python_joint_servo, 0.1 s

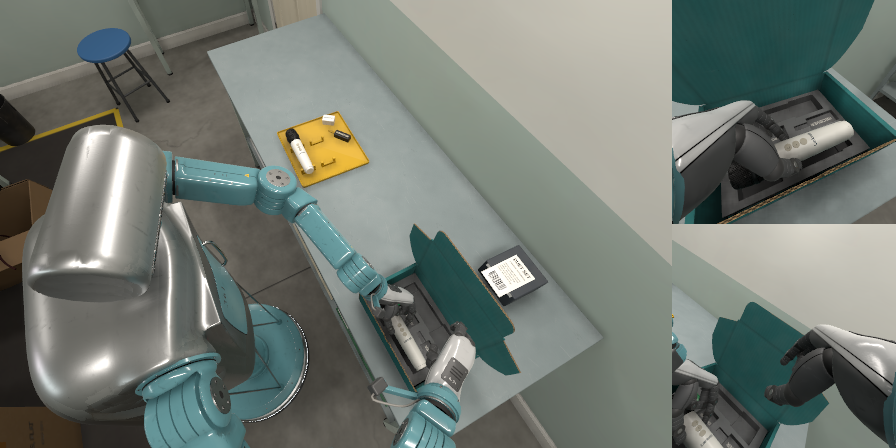R joints 16 64 12 121 78 -56 13, 499 -320 262, 32 36 -88, 88 24 42, 25, tips 15 19 124, 15 75 125, 6 44 74. L joints 74 -12 -89 65 43 -55 100, 482 -237 56, -21 -54 -81, -97 1 24, 18, tips 16 -24 124, 16 -70 125, 7 -45 63. Torso joints 282. Base. Camera 284 -336 939, 19 43 -88, 89 -45 -3
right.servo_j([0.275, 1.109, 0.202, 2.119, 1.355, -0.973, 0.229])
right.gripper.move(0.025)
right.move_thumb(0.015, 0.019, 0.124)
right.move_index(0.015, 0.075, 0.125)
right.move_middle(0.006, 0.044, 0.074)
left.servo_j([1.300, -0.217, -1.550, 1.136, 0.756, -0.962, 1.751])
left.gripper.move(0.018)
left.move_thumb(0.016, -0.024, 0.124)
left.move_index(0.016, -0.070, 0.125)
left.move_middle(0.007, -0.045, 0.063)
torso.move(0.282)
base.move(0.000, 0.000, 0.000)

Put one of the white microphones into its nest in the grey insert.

right.servo_j([0.274, 1.109, 0.203, 2.119, 1.355, -0.973, 0.229])
right.move_thumb(0.015, 0.020, 0.124)
right.move_middle(0.006, 0.043, 0.074)
left.servo_j([1.290, -0.220, -1.554, 1.126, 0.749, -0.952, 1.751])
left.gripper.move(0.003)
left.move_thumb(0.018, -0.047, 0.117)
left.move_index(0.018, -0.047, 0.118)
left.move_middle(0.007, -0.045, 0.062)
